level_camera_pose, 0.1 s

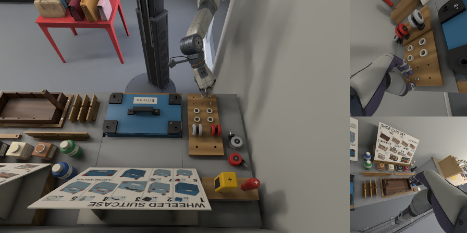R -430 258 571, 0 100 0, -63 0 -78, 96, tips 15 -12 123, 21 106 124, 4 106 125, -13 107 122, -28 104 102. L 137 668 505, 19 98 9, -42 0 91, 18, tips 15 -30 125, 24 -63 125, 6 -63 126, -9 -40 66, -21 -39 59. Base. Camera 723, 1 87 49, 100 -1 0
R392564393500600500437500422096t500500500i500500500m500500500r500500500l500500500 L534667376519598509458500591018t500500500i500500500m500500500r500500500l500500500 B500500500

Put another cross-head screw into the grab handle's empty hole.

L534669376519598509459500591018
